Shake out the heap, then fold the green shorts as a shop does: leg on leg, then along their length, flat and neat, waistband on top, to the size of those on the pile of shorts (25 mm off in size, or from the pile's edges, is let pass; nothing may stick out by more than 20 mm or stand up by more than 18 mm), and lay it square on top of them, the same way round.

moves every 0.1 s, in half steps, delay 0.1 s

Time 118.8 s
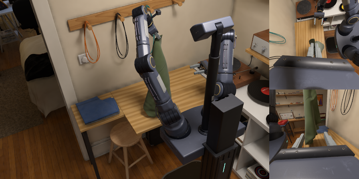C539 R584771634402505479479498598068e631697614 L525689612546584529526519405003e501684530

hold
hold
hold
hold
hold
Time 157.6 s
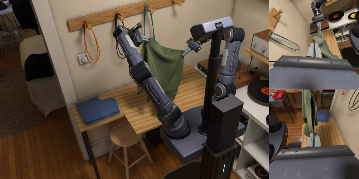C539 R568741647422557473463493593003e636684590 L507695616567552553531545416003e496685515

R518446516514506480500 L484512498494486474500
R510448512514506480500 L484512500494488476500
R504446510518506482500 L484514500492488474500
R502446510520506486500 L486512500492490474500
R502444508518508488500 L486512500492490474500
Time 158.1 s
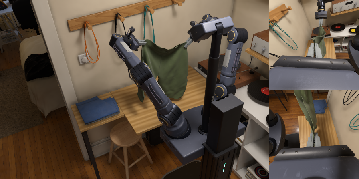C539 R571728651433573487466486593003e638683585 L502699616572538558550530419003e496686513

R500444510518508486500 L486514502492490474500
R500444510518506486500 L488514502494490474500
R500444510518506488500 L488514502494490474500
R502446508518506488500 L488514502494490474500
R502452506516506488500 L490512502494492478500
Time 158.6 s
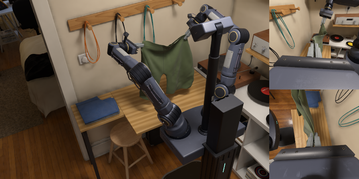C539 R571713655442582504470475592003e637682583 L498703618574525563562511423003e494686513

R500460506514506490500 L492510502494492482500
R500470504510504494500 L496506500496494486500
R502482500 L498502498
L500500498
hold
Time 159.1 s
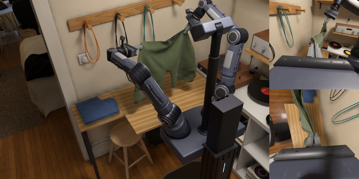C539 R571705656448585513471469590003e636682583 L496705618573518566567500426003e494686513

hold
hold
hold
hold
L504498498
